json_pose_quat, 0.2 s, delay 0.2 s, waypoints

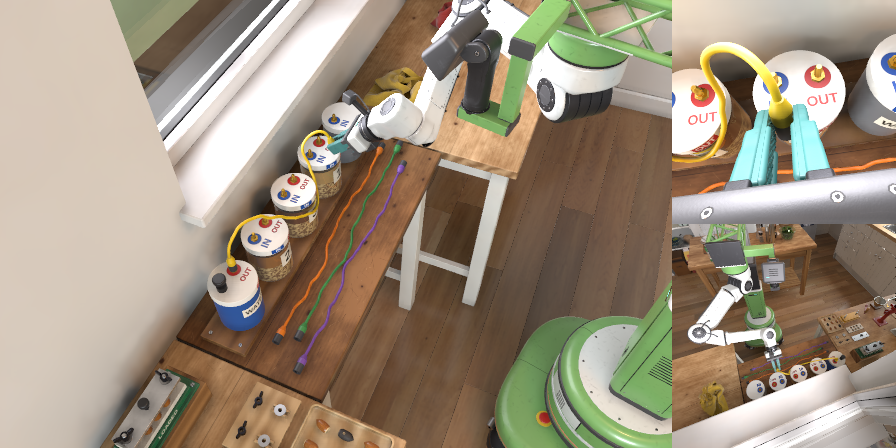R 799 145 1011, 71 11 -69, 19 -98 4, 17. Base. Camera 136 978 2041, 39 -48 -78, -81 -59 -5
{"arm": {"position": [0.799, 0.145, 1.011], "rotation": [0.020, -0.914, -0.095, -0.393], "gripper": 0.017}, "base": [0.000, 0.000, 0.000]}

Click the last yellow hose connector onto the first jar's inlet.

{"arm": {"position": [0.847, 0.162, 1.017], "rotation": [0.053, -0.840, -0.084, -0.534], "gripper": 0.000}}
